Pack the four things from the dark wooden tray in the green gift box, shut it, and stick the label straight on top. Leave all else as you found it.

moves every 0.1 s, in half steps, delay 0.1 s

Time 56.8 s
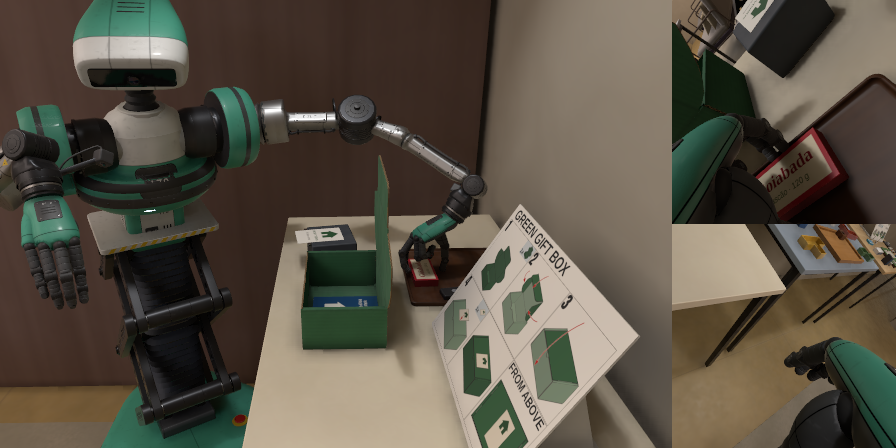C523 R392602436500600500552500414096t515488623i521606624m504606625r487607622l472604602e309603461 L548650535499599486600501502068t515492624i523409625m507410625r490460566l479461559e509570576

L502506499t500495500i500498500e500496487
L500504500t500496500
Lt500496500
Lt500497500
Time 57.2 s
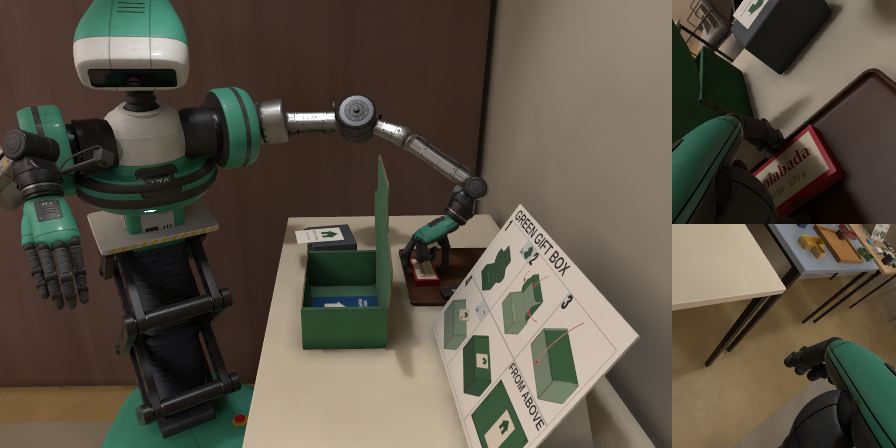C523 R392602436500600500552500414096t515488623i521606624m504606625r487607622l472604602e309603461 L549651535500599486600501502063t515486624i523408625m507409625r490460566l479461559e509569573

Lt500497500
hold
Lt500498500
Lt500498500
hold
Lt499498500
hold
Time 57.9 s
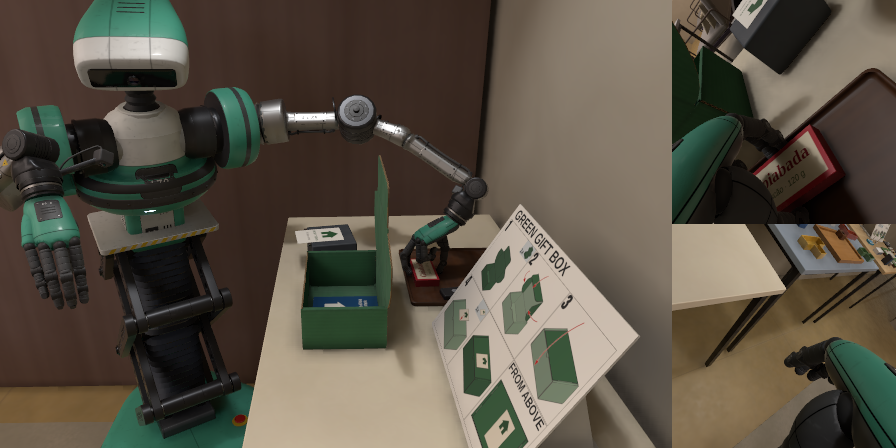C523 R392602436500600500552500414096t515488623i521606624m504606625r487607622l472604602e309603461 L549651535500599486600501502056t515480624i523409625m507409625r490460566l479461559e509569573

hold
Lt500498500
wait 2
Lt500499500
Lt500499500
Lt500499500
L500498500t500499500
L500478500500498500500
L500452500t500499500
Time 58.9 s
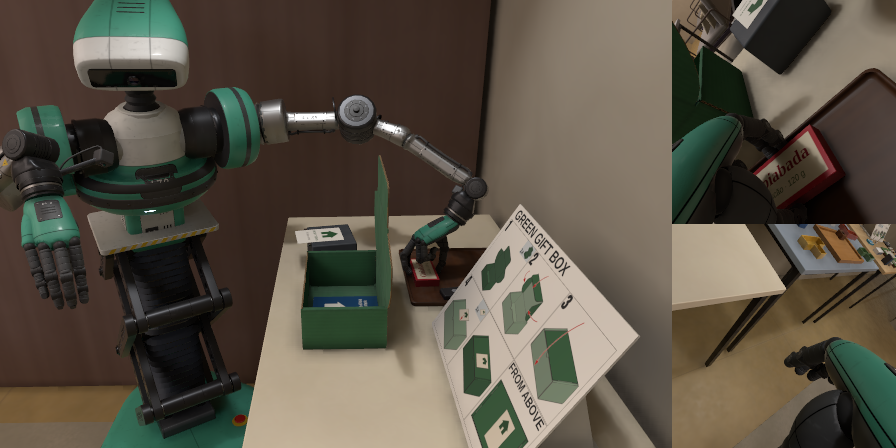C523 R392602436500600500552500414096t515488623i521606624m504606625r487607622l472604602e309603461 L549651535500599486600501502054t515478624i523408625m507409625r490460566l479461559e509569573

L498416501500496500500t500498499i500504500m500503500
L496388502500496500500t501486497i500511501m500509500r500500498l500500498
L494370501500494500500t502474492i499517500m499515498r500500497e491448540
L489366501501492502500t500503501i500502500m500502500r500500501l500500501e485450538
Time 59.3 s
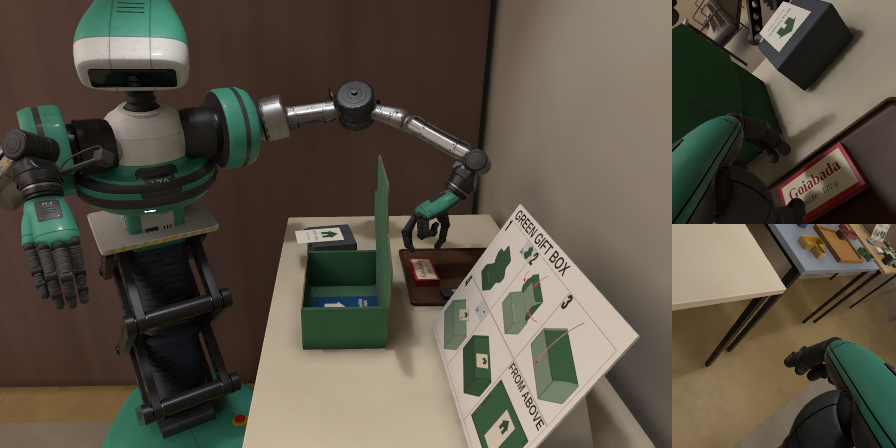C523 R392602436500600500552500414096t515488623i521606624m504606625r487607622l472604602e309603461 L549633535500599485600500505039t516470622i523416626m507415625r490460565l479461558e508562580

L485364501503490501500t499507503i501502499m500502500e484454536
L480366501502488499500t499510504i501505500m500504501e483462539
L473364500502488499500i500505500m500504500e483464537
L465366501500486500500t500498500i500505500m500504500e481468538
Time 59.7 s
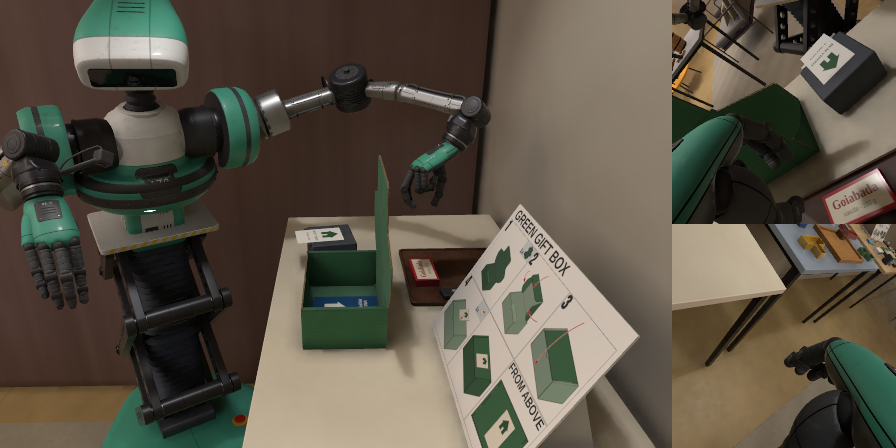C523 R392602436500600500552500414096t515488623i521606624m504606625r487607622l472604602e309603461 L546605535502599486599499512034t515471624i524423625m506422625r490460566l478461560e505553588

L454370502500484500500i500505500m500504500
L444376503502480499500t500498500i500505500
L427386500501474497500t500498500i500505500m500504500
L411400499501470497500i500505500m500504500
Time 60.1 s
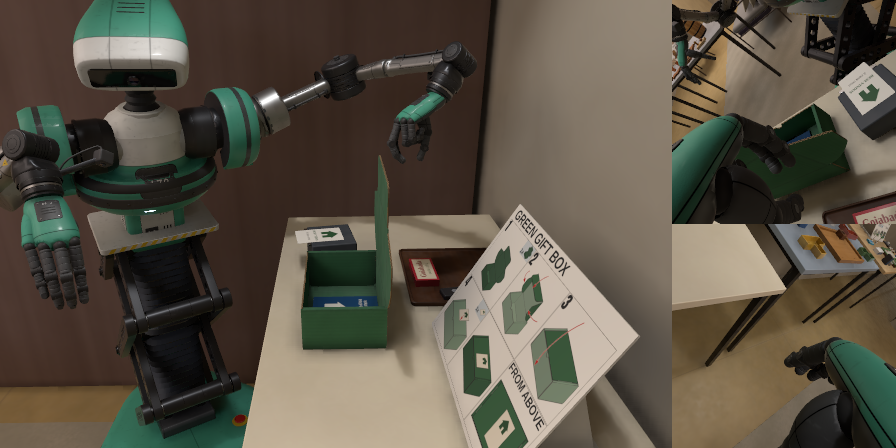C523 R392602436500600500552500414096t515488623i521606624m504606625r487607622l472604602e309603461 L536579535505599487597498524027t515469624i524429625m506426625r490460566l478461560e501547597

L393426494501462497500t500498500i500505500m500504500
L379456490503454496500i500505500m500504500
L380500478502450499500t500498500i500505500m500504500
L390536462500448500500t500498500i500505500m500504500e529652482
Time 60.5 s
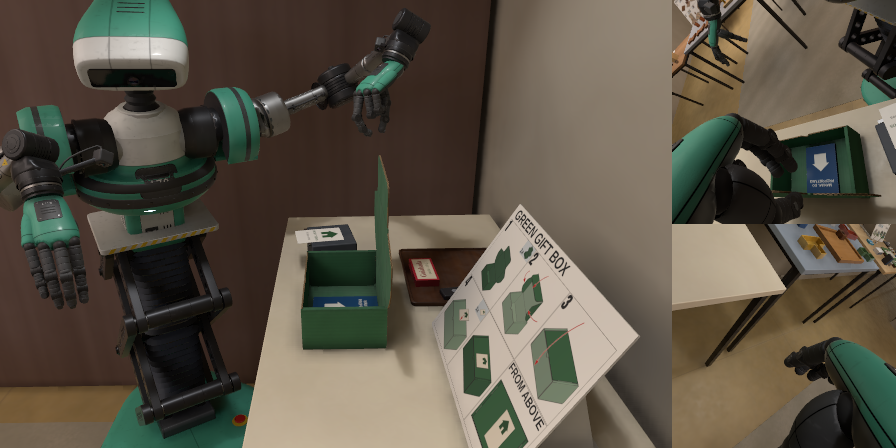C523 R392602436500600500552500414096t515488623i521606624m504606625r487607622l472604602e309603461 L514566534513599491586494551019t515467624i524435625m506431625r490460566l478461560e498555610

L409568446499446503500t500497500i500505500m500504500e526654458
L430590438499442503500i500505500m500504500
L452604432497444504500t499497500i500506500m500504500
L470608428495448503500t499497500i500506500m500504500
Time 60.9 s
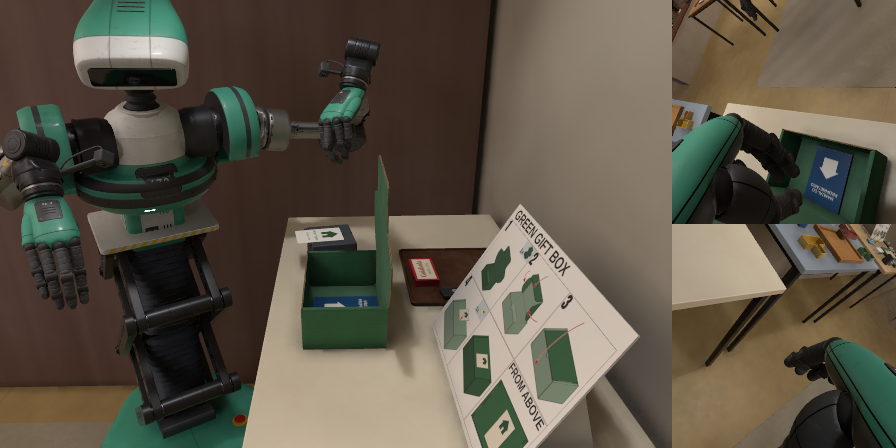C523 R392602436500600500552500414096t515488623i521606624m504606625r487607622l472604602e309603461 L497581523515599497561493579010t515464624i524441626m506436625r490460566l478461560e503583605

L484610426495452503500t500497500i500506499m500504500
L494612423495454503500t500497500i500505499m500504500e488546497
L503614423493454503500t500497500m500504500e489536492
L507616423492452502500t500496500i500502500m500504500e493530490
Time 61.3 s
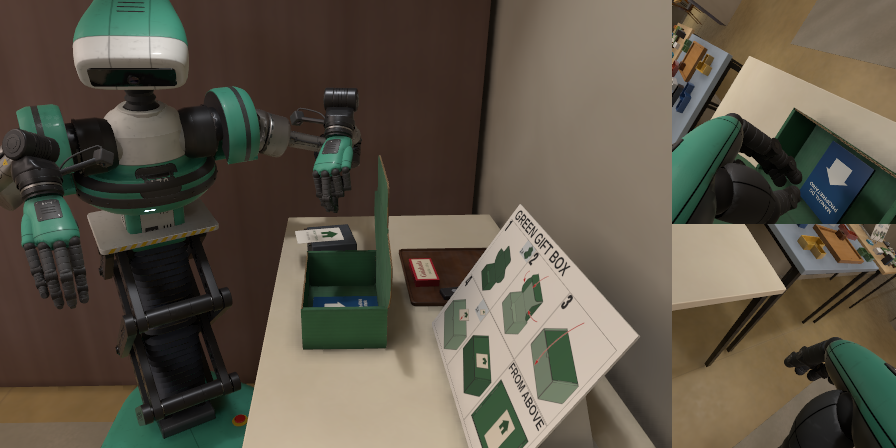C523 R392602436500600500552500414096t515488623i521606624m504606625r487607622l472604602e309603461 L494606506514599499526497596000t515460624i524449625m506442625r490460566l478461560e500597602

L512616438494458501500m500504500
L517616458496464500500m500505500
L517614481497476499500t500498500m500505500
L511608495t501493498i499503499m500502499r500500499l500500499
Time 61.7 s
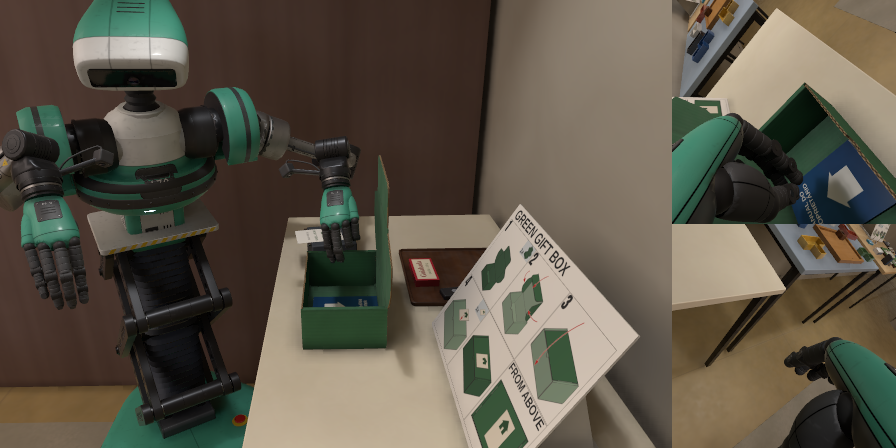C523 R392602436500600500552500414096t515488623i521606624m504606625r487607622l472604602e309603461 L496626497513599500502500600000t515458624i524449625m506447625r490460566l478461560e498602601

L504594500t502480492i497510497m499507496r500500497l500500497
L503580501l501500497
L503562501t501492497i498505498m500503498r500500497l501499497
L501546502t501498500i499502499m501500500r500500497l501499497
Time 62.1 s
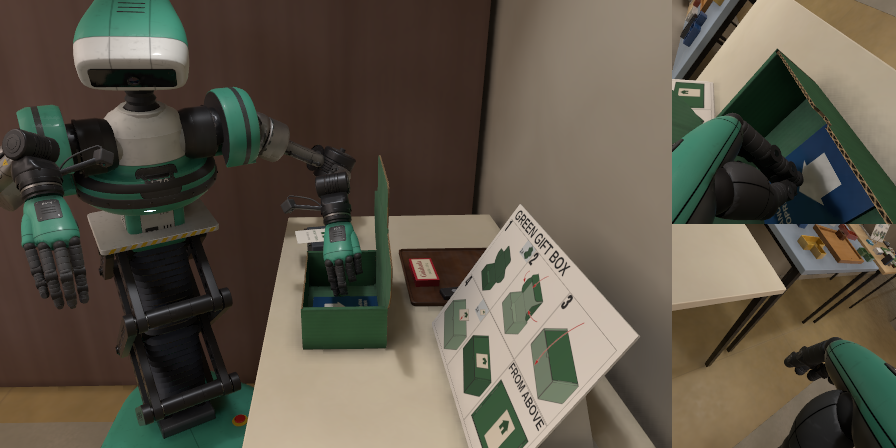C523 R392602436500600500552500414096t515488623i521606624m504606625r487607622l472604602e309603461 L497644497513599500500500600000t514455623i524450625m505448624r490460564l479461557e494608604

L501526502
Lt501497499i501500500r499500497l500500498
Li501499500r499499499l500500499
L500500500t501497498r500499501l500500501
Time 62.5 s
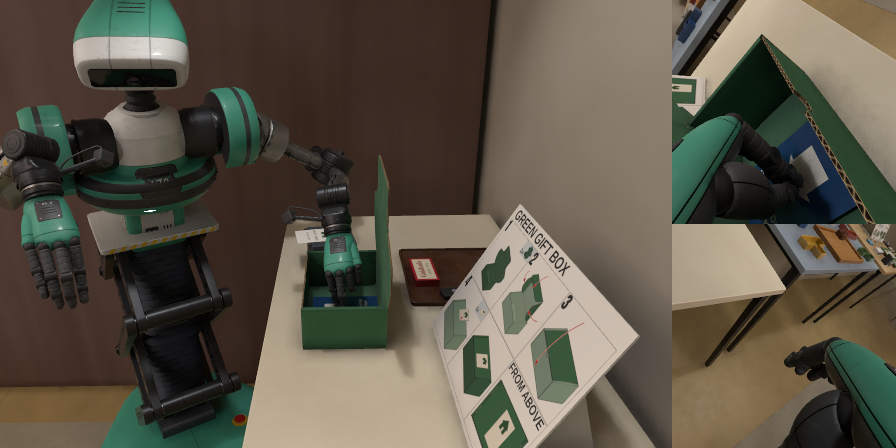C523 R392602436500600500552500414096t515488623i521606624m504606625r487607622l472604602e309603461 L497649497514599500500500600000t514457625i524451625m506448625r490460560l479460554e493610605

Ll500500502
Lr500500502
Lt500495499m500501500
L500498500r500500499
L499478503500504500500t500502500i502492502m500495501r500500499
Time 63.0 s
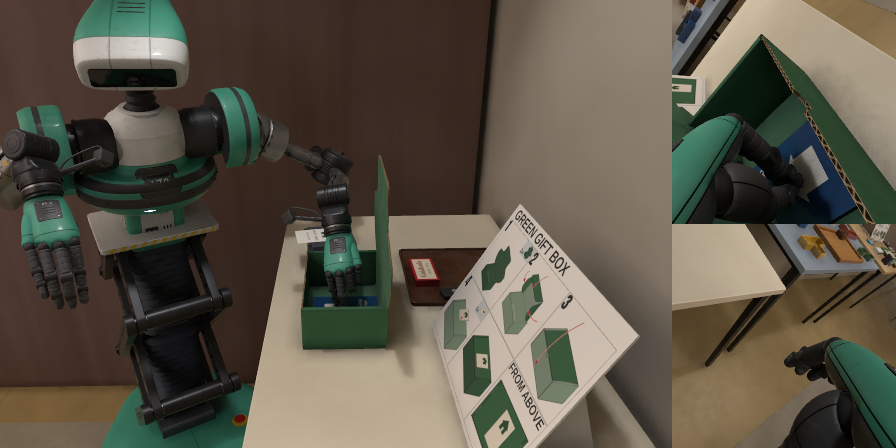C523 R392602436500600500552500414096t515488623i521606624m504606625r487607622l472604602e309603461 L497649497514599500500500600000t514458624i524452625m506448625r490459562l478460556e493610605

L498450505500508500500t500521502i505475504m500483502r500500502l500500501
L499416521497516499500t501534501i502463502m501465501r500500502l501501503
L500394538496526500500t501536500i502463500m500471500r500500502e505458533
L500388564494536501500t500524498i498477497m499480498r500500502l500501502e476502538
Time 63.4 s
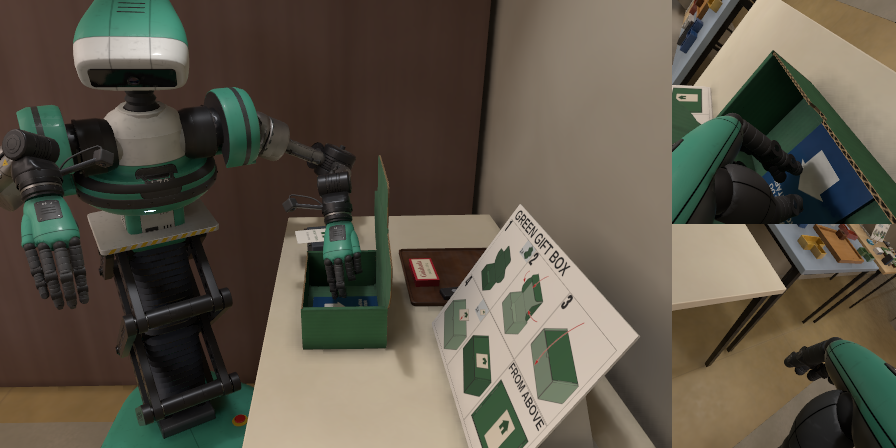C523 R392602435500600500552500414096t515488623i521606624m504606625r487607622l472604602e309603461 L497640498514599498506501600031t514476626i527431629m507429627r490459563l479460557e495605606

L503396588493542503500i497489497m499491498e453542536
L510414608491546504500t500504499m500495499r500500502l500500501
L519428617491548504500t501501500i498499499r500501501
L529444624494550505500
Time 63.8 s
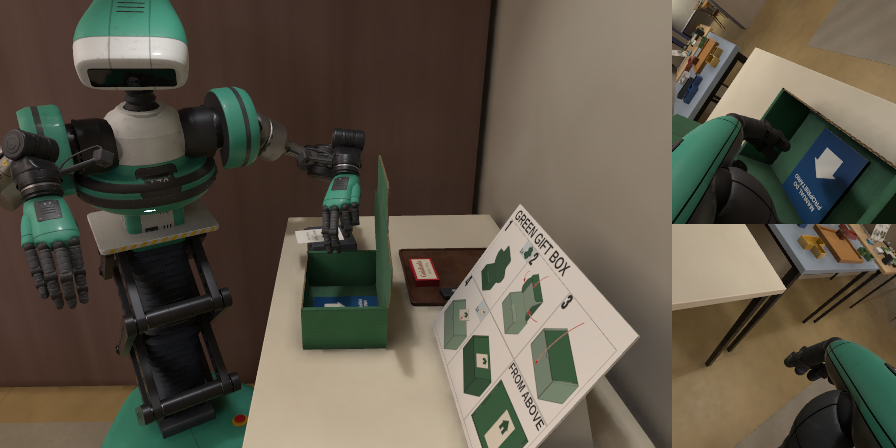C523 R392602436500600500552500414096t515488623i521606624m504606625r487607622l472604602e309603461 L498617517510599486537509592076t514499624i524407626m506408625r490459566l479461559e484613615

L538454624495554504500
L553464623496556506500e506476517
L567472619498558505500e521434534
L586484605500560504500e540396536
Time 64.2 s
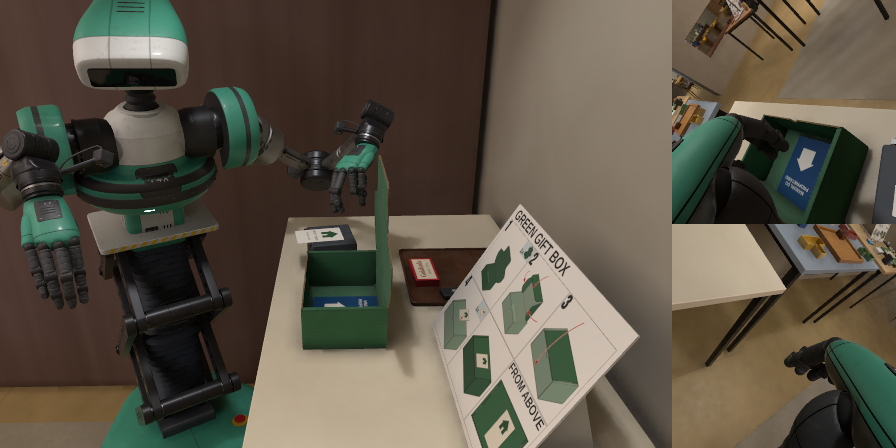C523 R392602436500600500552500414096t515488623i521606624m504606625r487607622l472604602e309603461 L505609538502598479564515575076t515499624i523408625m507408625r490460566l479461560e482614617

L603496583503562501500e557382512
L616516542505562497500e574380473
L621532497507560492500e580364441
L609548458506552486500
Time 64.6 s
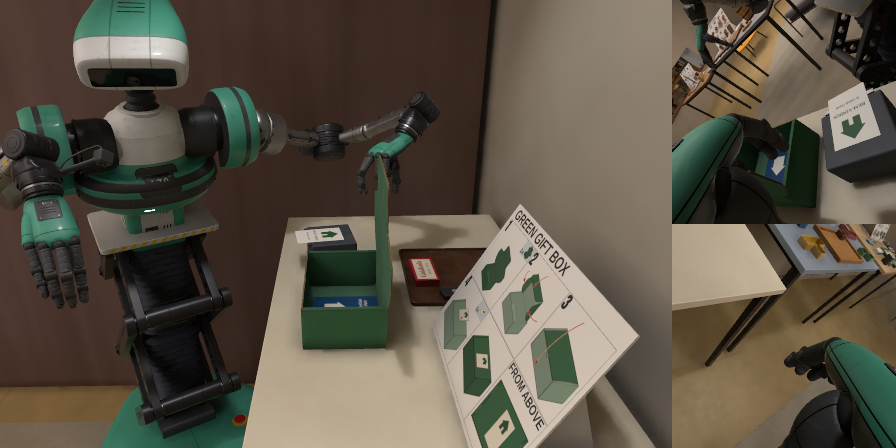C523 R392602436500600500552500414096t515488623i521606624m504606625r487607622l472604602e309603461 L524608555492598480590516542076t515499624i523408625m507408625r490460566l479461560e492592619

L589562432507544483500
L568576420505536482500
L550590420503528483500
L531594440500518487500
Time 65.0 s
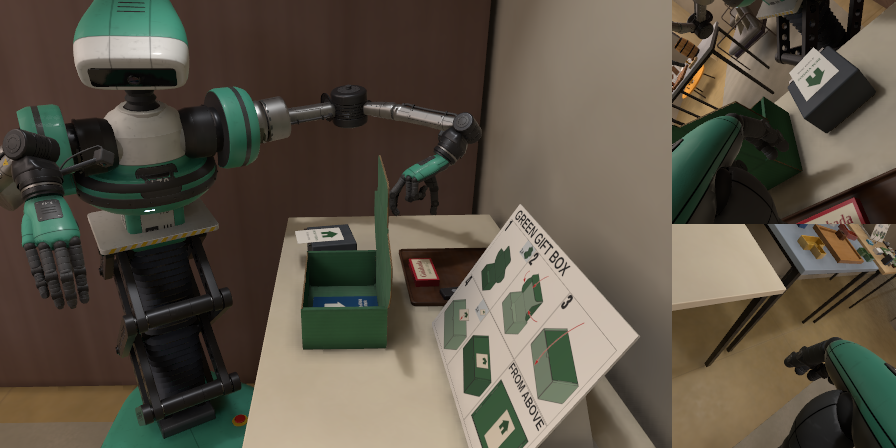C523 R392602436500600500552500414096t515488623i521606624m504606625r487607622l472604602e309603461 L543619543495599486599507511076t515499624i523408625m507408625r490460566l479461560e505564597

L517582467500508491500
L508552489
L502522499
hold
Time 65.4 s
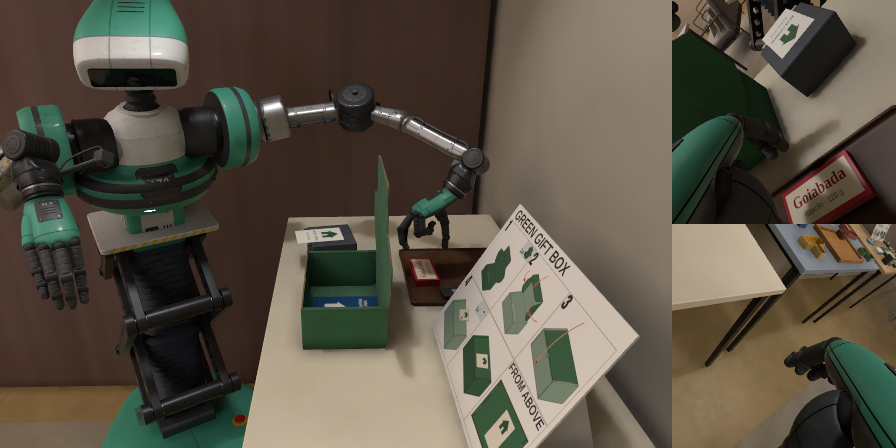C523 R392602435500600500552500414096t515488623i521606624m504606625r487607622l472604602e309603461 L547635534499599487600502503076t515499624i523408625m507408625r490460566l479461560e508564582

hold
L501516502t500499500i500501500m500501500
L503532501t500495500i500505500m500505500
L503544501
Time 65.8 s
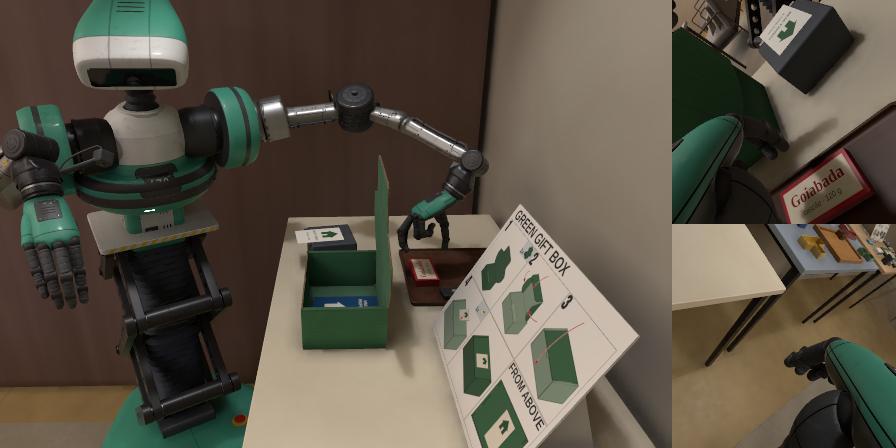C523 R392602436500600500552500414096t515488623i521606624m504606625r487607622l472604602e309603461 L547637535500599486600501503076t515499624i523408625m507408625r490460566l479461560e508564582

L502542499t500499500i501500500m500501500
L500536500t500492500i500504500m500504500r500500499l500500499
L500528500t500498500i500501500m500501500r499500500l501500500
L500524500t500494500i500503500m500503500
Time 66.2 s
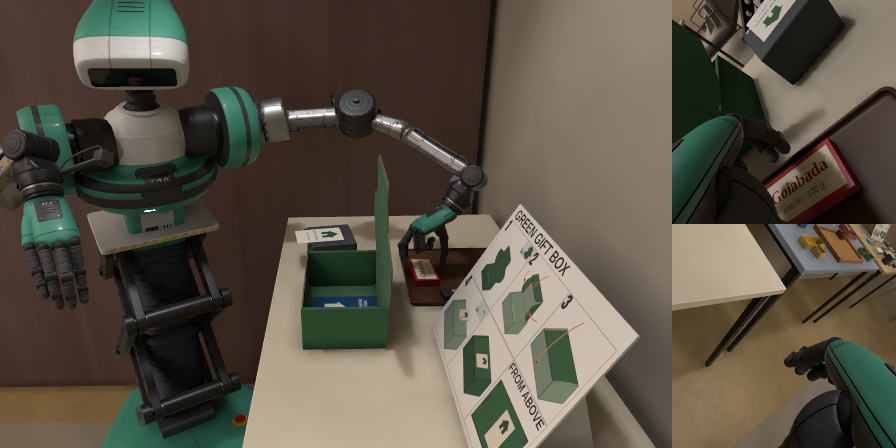C523 R392602436500600500552500414096t515488623i521606624m504606625r487607622l472604602e309603461 L547645535499599486600501503067t515494625i524412625m506412625r490460566l479461559e509567579

L502522499t500502500i500499500m500499500r500500501
L507514501
L512508501e501502475
L512506501e501500470
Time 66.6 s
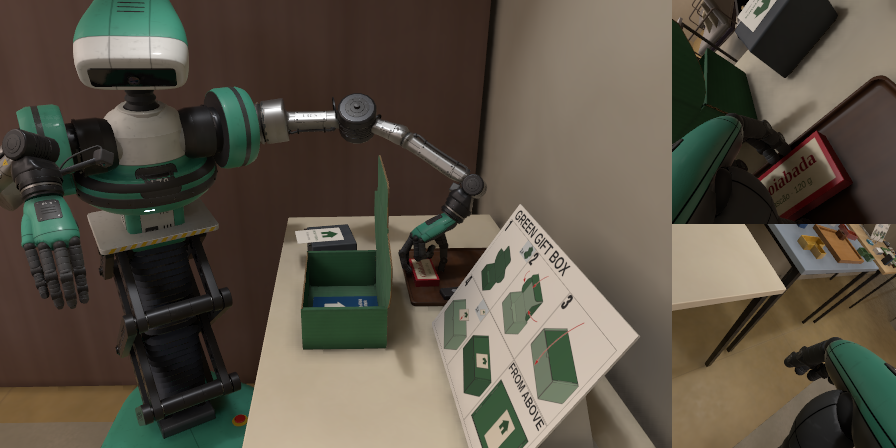C523 R392602436500600500552500414096t515488623i521606624m504606625r487607622l472604602e309603461 L548650535500599486600501503064t515492625i524413625m506413625r490460566l479461560e509570577

L512506501e499496467
hold
hold
L500500500
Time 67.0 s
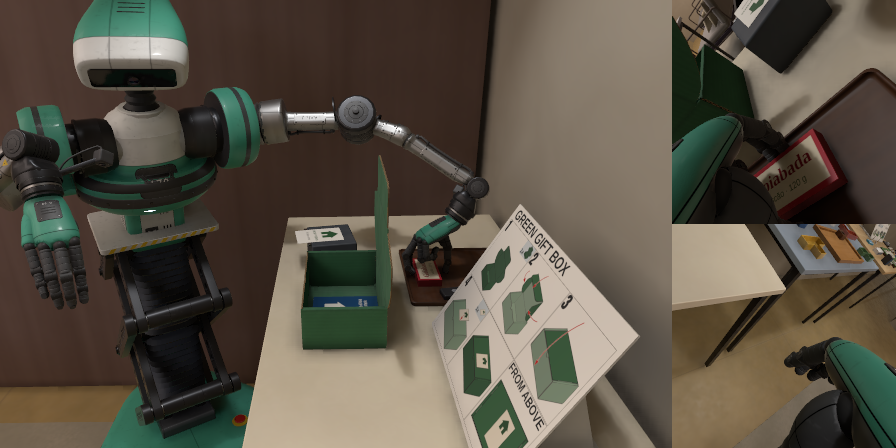C523 R392602436500600500552500414096t515488623i521606624m504606625r487607622l472604602e309603461 L550651535500599486600501503065t515493625i523413625m506413625r490460566l479461560e509569571

hold
Lt500498500i500503500
Lt500496500i500505500
Lt500496500
Lt500496500i500499500
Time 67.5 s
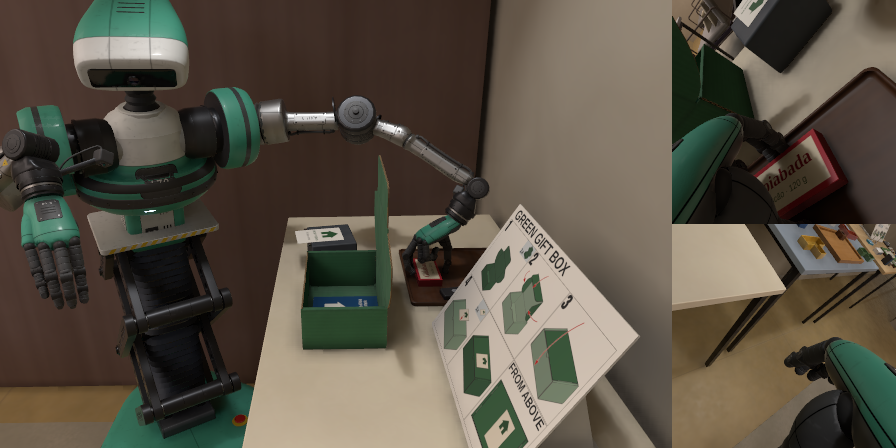C523 R392602436500600500552500414096t515488623i521606624m504606625r487607622l472604602e309603461 L550651535500599486600501503061t515491625i524416625m506413625r490460566l479461560e509569571

Lt500496500
Lt500496500
Lt500496500
Lt500496500
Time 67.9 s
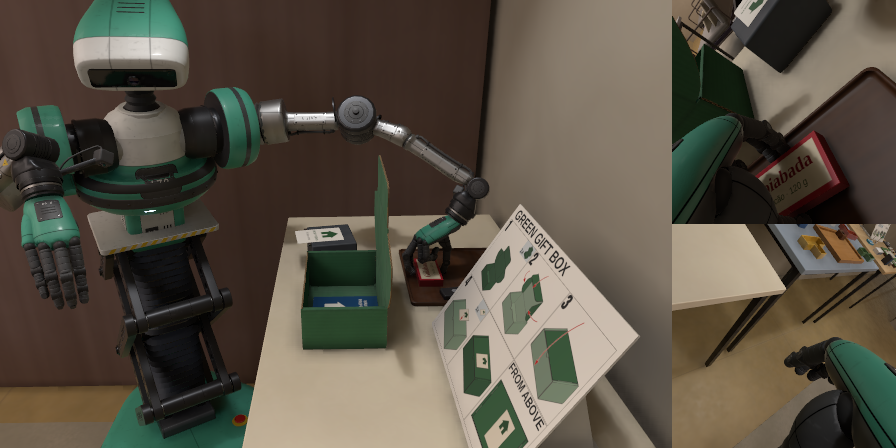C523 R392602436500600500552500414096t515488623i521606624m504606625r487607622l472604602e309603461 L550651535500599486600501503058t515487625i524414625m506413625r490460566l479461560e509569571

hold
Lt499497500
Lt500494499i500504500m500504500r500500499l500500499
Lt501483497i499509500m500509499r500500497l500500498
Lt502473493i499515499m499514498l500500497
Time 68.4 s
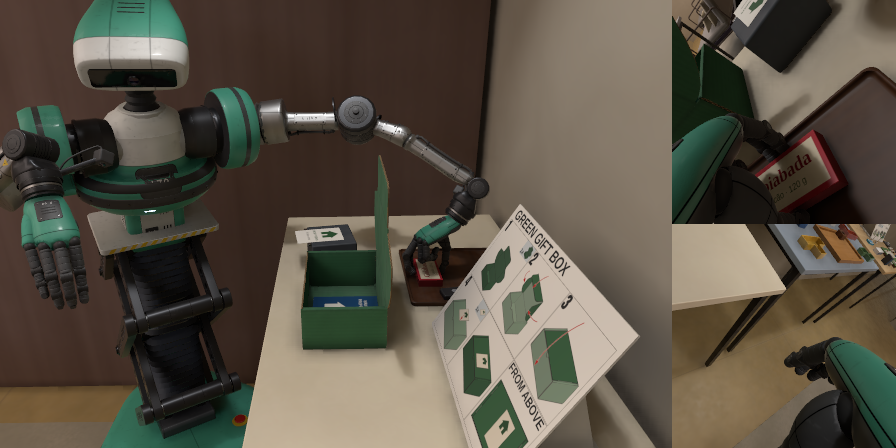C523 R392602436500600500552500414096t515488623i521606624m504606625r487607622l472604602e309603461 L550651535500599486600501503053t515482625i524414625m506414625r490460566l479461559e509569571

Lt502471491i499516498m499515497r500500497
Lt502469491i499518498m500517497r500500497l501500497
L500498500r500500497
Lr500500497l501499498
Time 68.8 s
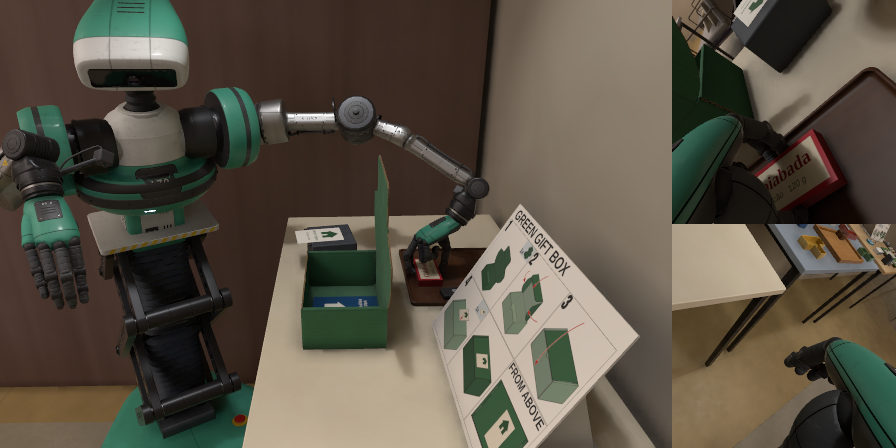C523 R392602436500600500552500414096t515488623i521606624m504606625r487607622l472604602e309603461 L550651535500599486600501503049t515480624i523416625m506416625r490460562l479461556e509569571

Lr500500497l500500498
hold
L500494500r500499498l500499498
L500476500
